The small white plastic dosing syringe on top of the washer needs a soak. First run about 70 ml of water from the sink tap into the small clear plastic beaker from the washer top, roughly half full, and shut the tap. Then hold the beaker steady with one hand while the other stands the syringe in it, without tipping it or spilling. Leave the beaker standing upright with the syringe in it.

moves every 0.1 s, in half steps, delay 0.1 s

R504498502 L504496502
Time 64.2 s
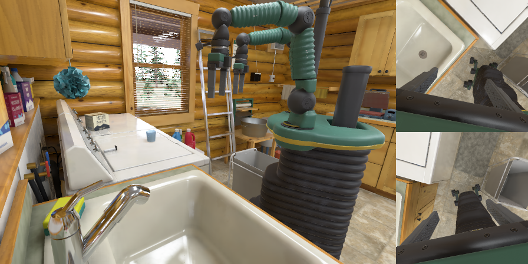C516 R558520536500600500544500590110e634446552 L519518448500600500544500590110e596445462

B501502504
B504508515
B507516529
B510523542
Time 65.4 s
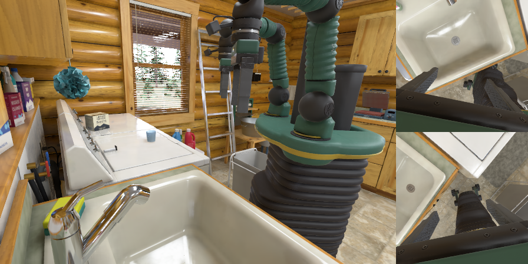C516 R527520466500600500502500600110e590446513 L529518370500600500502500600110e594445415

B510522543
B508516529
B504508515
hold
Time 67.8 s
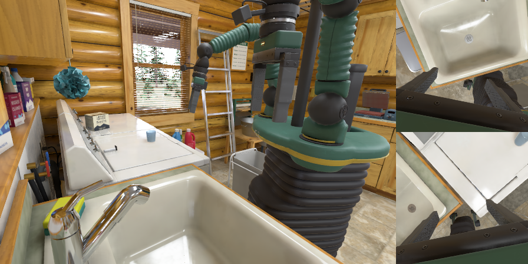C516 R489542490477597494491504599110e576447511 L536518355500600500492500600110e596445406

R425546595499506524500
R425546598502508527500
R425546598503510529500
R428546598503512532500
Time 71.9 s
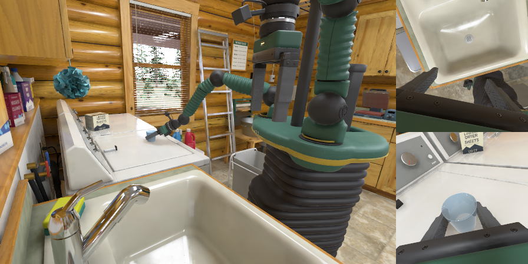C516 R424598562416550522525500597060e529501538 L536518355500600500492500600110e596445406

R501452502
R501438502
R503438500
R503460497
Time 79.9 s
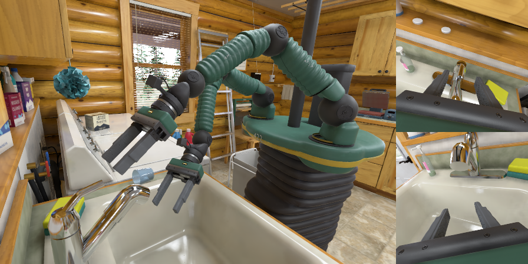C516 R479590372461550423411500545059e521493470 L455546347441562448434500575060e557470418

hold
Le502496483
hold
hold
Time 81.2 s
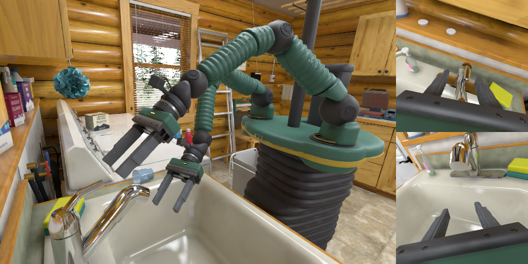C516 R479589372461550422411501545059e519491468 L458546341443562446432500573060e559469413

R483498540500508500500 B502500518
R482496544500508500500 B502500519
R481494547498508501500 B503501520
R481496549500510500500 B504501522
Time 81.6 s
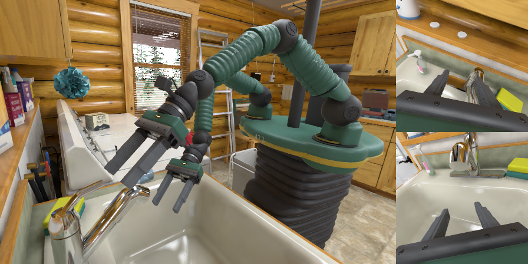C516 R479589372461550423411501545059e517489466 L464546332446562443428500569060e561469409

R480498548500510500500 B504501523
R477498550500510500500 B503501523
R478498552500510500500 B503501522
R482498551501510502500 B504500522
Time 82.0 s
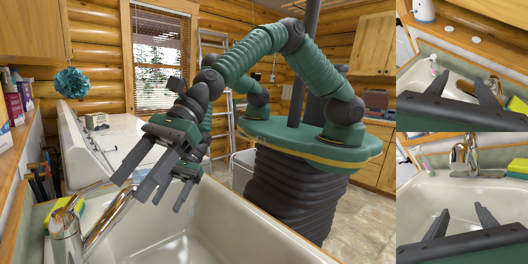C516 R479590372461550423411501545059e514487462 L472547321450562440423500564060e563469405

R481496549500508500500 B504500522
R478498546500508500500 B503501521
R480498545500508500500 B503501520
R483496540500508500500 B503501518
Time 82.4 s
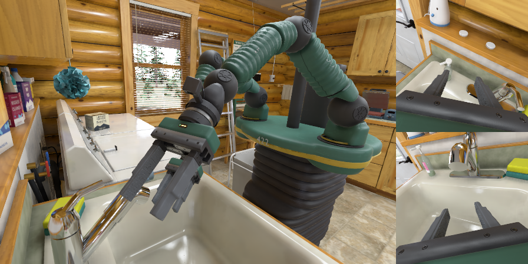C516 R478590372461550423411501545059e512485459 L481546312454562436419500559060e566469401

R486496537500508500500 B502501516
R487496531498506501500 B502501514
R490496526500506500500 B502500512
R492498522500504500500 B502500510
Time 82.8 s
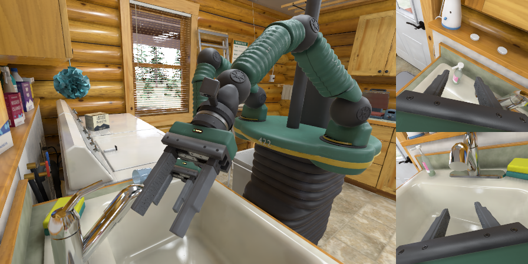C516 R478589372461550423411501545059e510484456 L488546304457562434416500555060e568469398

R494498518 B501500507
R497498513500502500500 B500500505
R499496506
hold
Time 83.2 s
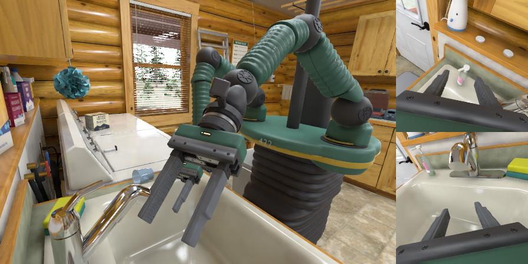C516 R479590372461550423411501545059e510483456 L490546302458562433415500553060e569469397

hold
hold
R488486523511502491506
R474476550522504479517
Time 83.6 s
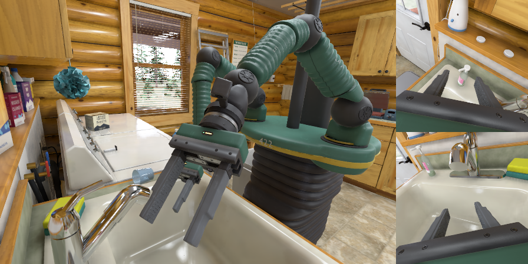C516 R479590373461551423411501546060e511481457 L490546302458562433415500553060e569469397

R463466577534504469500
R455464599543506462511
R445468613551508458500
R440474616552508457500
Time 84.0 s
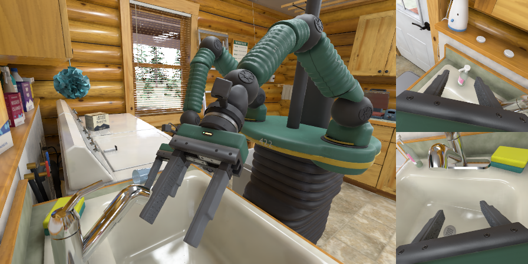C516 R470583389473577442414508551087e512470475 L491546302458562433415500553060e569469397

R442482615551508455500e466528546
R446492614551508455500
R451502613551508455500
R454508611550506456500
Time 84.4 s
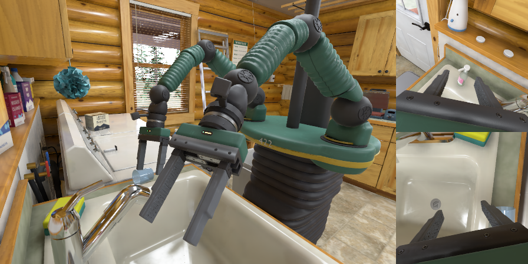C516 R457581413498597475421513560087e504478479 L490546302458562433415500553060e569469398

R461512594543506462500
R470512574534506472500
R486508543521502485500
R500502516509500495500
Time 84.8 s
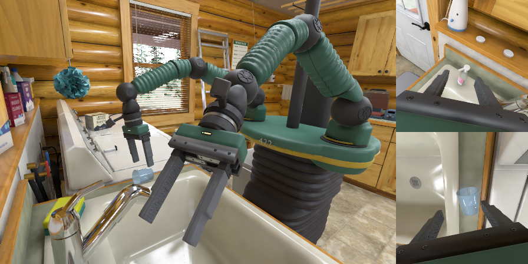C516 R448584431521598502427515567087e497496471 L490546302458562433415500553060e569469398

hold
hold
hold
hold
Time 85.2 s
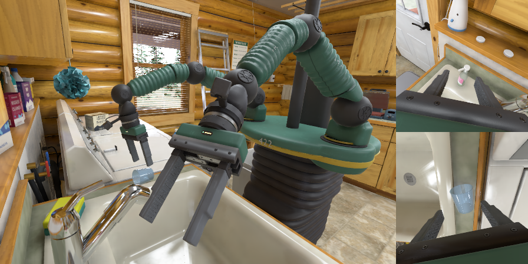C516 R449584432522597504427514567087e497496471 L490546302458562433415500553060e569469398

hold
R504498499
R506498498
hold
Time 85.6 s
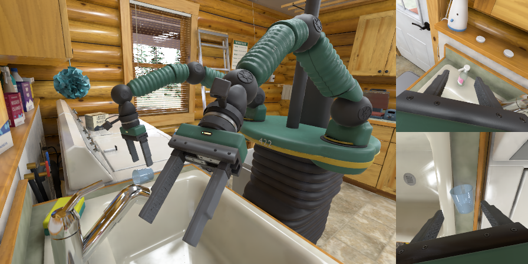C516 R449584432522597504427514567087e497496471 L490546302458562433415500553060e569469398

hold
hold
R502512499
R500530497500500500495
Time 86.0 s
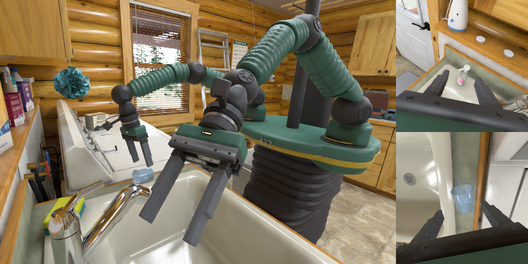C516 R449585431522597504427514567087e497497470 L490546302458562433415500553060e569469398

R497548497
R496556495500502500495
R500550497
R504538499498500501495
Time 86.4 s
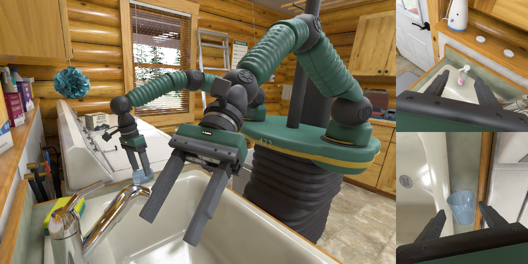C516 R448596431523597504428514568077e495505468 L490546302458562433415500553060e569469398

R506528501
R508520501
R506510501
hold
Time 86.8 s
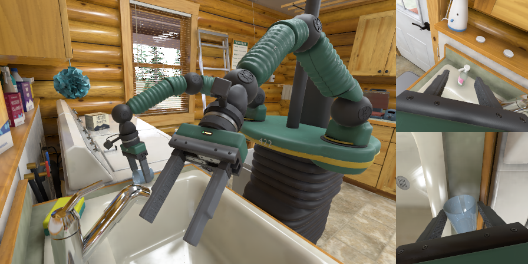C516 R448602431523597503427514567072e495507468 L490546302458562433415500553060e569469398

R503496500
R506494501500500500486
hold
R503496500
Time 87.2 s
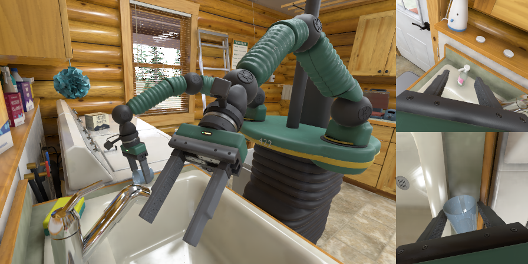C516 R448602431523597504427514567060e495507469 L490546302458562433415500553060e569469398

hold
R503494500
R503482500
R504466502
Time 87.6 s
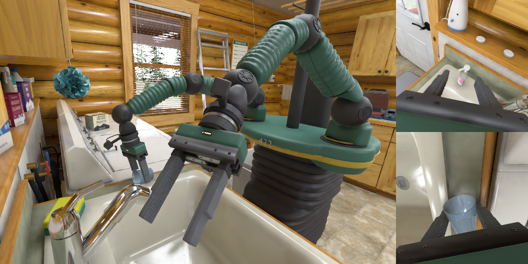C516 R448601431523597504427514567060e495506468 L490546302458562433415500553060e569469398

R506448501
R504438499
R504440499
R503452500
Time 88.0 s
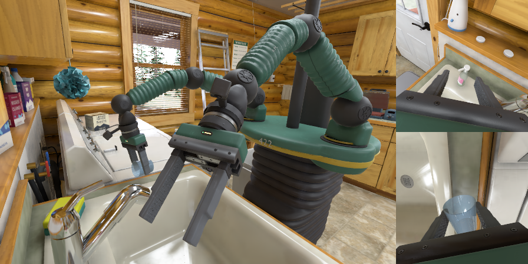C516 R448590431522597503427514567060e496500469 L490546302458562433415500553060e569469398

R504474502
R503490500
R504496499
hold
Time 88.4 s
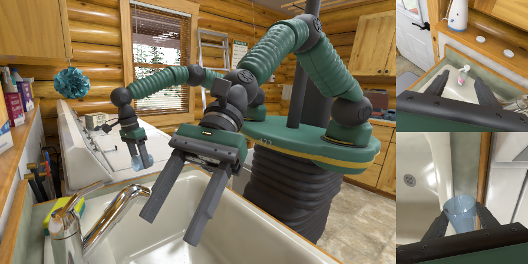C516 R448586431523597503427514567060e497498469 L490546302458562433415500553060e569469398

hold
hold
hold
R504496502
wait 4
Le506500485
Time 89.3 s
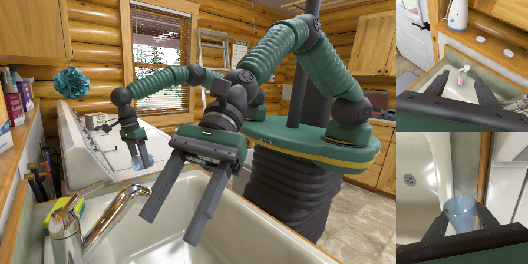C516 R448586431523597503427514567060e497498470 L490546302458562433415500553060e569469398

Le511496478
Le512496474
Le512494474
R506496501 Le514496470
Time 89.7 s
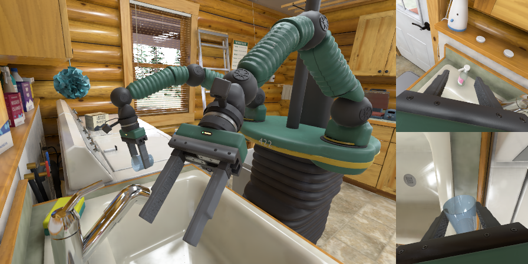C516 R448586431523597503427514567060e497498470 L490546302458562433415500553060e571467393

Le515496467
R509496485494498505500 L496494511496500498500e504500486
R517494460483496514500e508460525 L487490529489500496500e487506519
R529492432468492524500 L475486552481502492500
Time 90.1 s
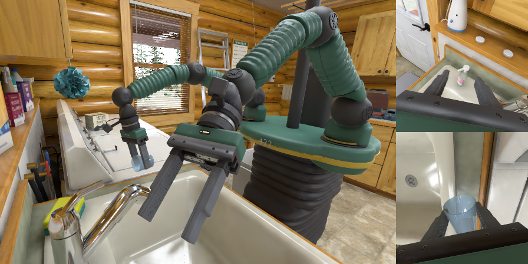C516 R450586427518598499426515566060e498494472 L488546304459560431415503553060e573467392

R537490410455488530500 L464480569475502492500
R544490399447486536500 L456480578475504492500e471518550
R546492395444486539500 L453486578479506494500e481516524
R547494397444488539500 L450492572486508496500e488514505
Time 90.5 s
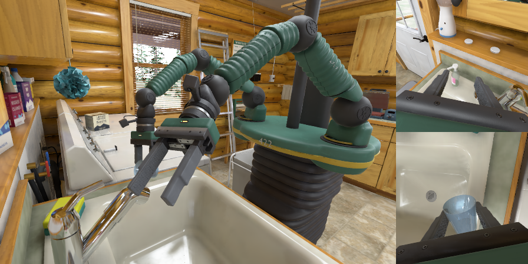C516 R458586407497594465416517552060e503480482 L479543320460551423417517554060e568469402

R549496400442488537500 L451496569492512499500e490512500
R550498404444488539500 L449502568498516504500e492510499
R550500410444490539500 L449506568505518506500e491510502
R551504417444490539500 L448510566512520508500e493508501
